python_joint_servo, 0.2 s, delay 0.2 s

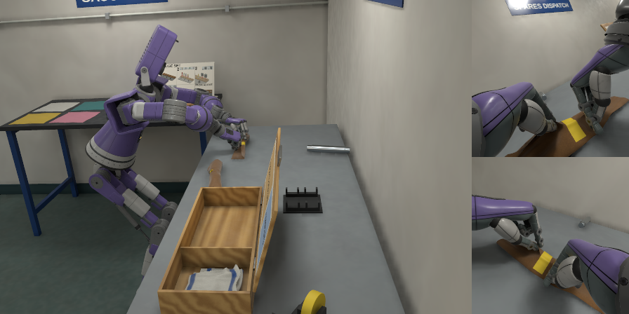R joints 135 39 -122 118 -141 41 -72, 524 -23 874, 0 38 -93, 99 12 5, 0, tips 8 54 120, 19 38 120, 6 47 65, -10 43 56. L joints 96 50 -83 118 10 -38 80, 567 35 904, 39 -41 -83, -80 30 -52, 0, tips 13 -41 125, 17 -53 126, 6 -44 63, -10 -41 56. Torso joints 361. Base. Camera 795 -2041 1628, -12 92 -37, 99 11 -6
right.servo_j([2.349, 0.676, -2.125, 2.056, -2.454, 0.712, -1.252])
right.gripper.move(0.000)
right.move_thumb(0.008, 0.054, 0.120)
right.move_index(0.019, 0.038, 0.120)
right.move_middle(0.006, 0.047, 0.065)
right.move_ring(-0.010, 0.043, 0.056)
left.servo_j([1.683, 0.876, -1.444, 2.064, 0.176, -0.665, 1.404])
left.gripper.move(0.000)
left.move_thumb(0.013, -0.041, 0.125)
left.move_index(0.017, -0.053, 0.126)
left.move_middle(0.006, -0.044, 0.063)
left.move_ring(-0.010, -0.041, 0.056)
torso.move(0.361)
base.move(0.000, 0.000, 0.000)

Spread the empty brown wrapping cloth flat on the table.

right.servo_j([2.332, 0.672, -2.125, 2.047, -2.467, 0.709, -1.248])
right.move_thumb(0.018, 0.074, 0.109)
right.move_index(0.023, 0.022, 0.109)
right.move_middle(0.006, 0.045, 0.064)
right.move_ring(-0.010, 0.043, 0.057)
left.servo_j([1.684, 0.875, -1.444, 2.060, 0.177, -0.662, 1.403])
left.move_thumb(0.019, -0.075, 0.108)
left.move_index(0.023, -0.018, 0.107)
left.move_middle(0.006, -0.045, 0.062)
left.move_ring(-0.010, -0.043, 0.056)
